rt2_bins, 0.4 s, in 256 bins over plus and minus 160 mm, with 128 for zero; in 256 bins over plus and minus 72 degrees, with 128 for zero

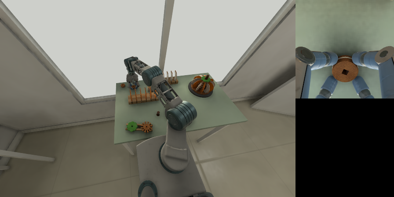R 702 161 26, 0 0 -100, 66 75 0, 43, tips 0 -29 158, 30 0 158, 0 33 158, -31 0 158. Base. Camera 13 150 725, 59 -11 -80, -18 -98 0

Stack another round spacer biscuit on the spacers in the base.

0 107 108 170 128 128 129 216 128 135 125 120 128 125 128 118 125 138 128 125 128 128 128
